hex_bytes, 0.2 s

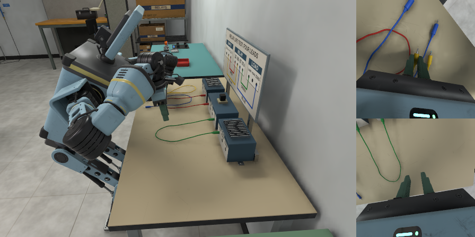R -60 412 694, 18 98 1, 5 0 -100, 28. L -116 572 1243, -28 94 -19, -57 0 82, 11. Base. Camera 1467, -2 53 85, 100 3 0

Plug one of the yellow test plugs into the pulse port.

800800800800800800BEC8136C17129417FC47AFFF800800800
